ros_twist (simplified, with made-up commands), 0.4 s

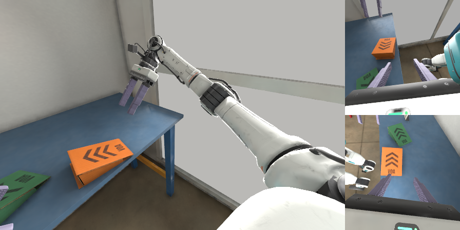R 597 -187 957, 0 62 -79, 100 0 0, 80. L 384 110 951, 15 -65 -74, -97 -23 0, 80. Base. Camera 140 -56 1186, 67 -53 -52, -62 -78 0

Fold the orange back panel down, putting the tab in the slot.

finished: true
